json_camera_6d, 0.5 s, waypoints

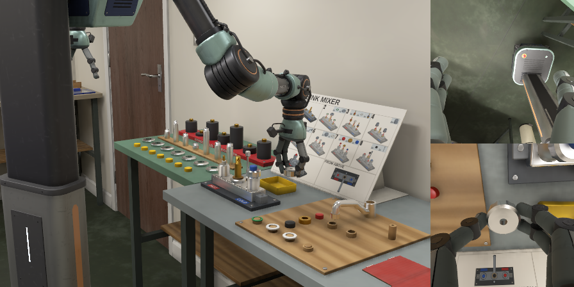R 215 73 1509, 0 97 24, -54 -20 82, 33, tips 0 -26 145, 12 24 147, -12 25 146. L -474 -245 1865, 0 97 24, 87 12 -48, 126, tips 0 75 145, 12 -74 147, -12 -74 147. Base. Camera 531, 0 -97 -24
{"right": {"position": [0.215, 0.073, 1.509], "rotation": [-0.840, 0.131, -0.527, -0.543, -0.201, 0.816], "gripper": 0.033, "thumb": [0.000, -0.026, 0.145], "index": [0.012, 0.024, 0.147], "middle": [-0.012, 0.025, 0.146]}, "left": {"position": [-0.474, -0.245, 1.865], "rotation": [0.498, -0.208, 0.842, 0.867, 0.117, -0.484], "gripper": 0.126, "thumb": [0.000, 0.075, 0.145], "index": [0.012, -0.074, 0.147], "middle": [-0.012, -0.074, 0.147]}, "base": [0.000, 0.000, 0.000]}

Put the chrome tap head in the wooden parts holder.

{"right": {"position": [0.278, 0.149, 1.478], "rotation": [-0.839, 0.136, -0.526, -0.543, -0.198, 0.816], "gripper": 0.018, "thumb": [0.000, -0.013, 0.142], "index": [0.012, 0.014, 0.144], "middle": [-0.012, 0.015, 0.144]}, "left": {"position": [-0.474, -0.245, 1.865], "rotation": [0.498, -0.208, 0.842, 0.867, 0.117, -0.485], "gripper": 0.126, "thumb": [0.000, 0.075, 0.145], "index": [0.012, -0.074, 0.147], "middle": [-0.012, -0.074, 0.147]}, "base": [0.000, 0.000, 0.000]}
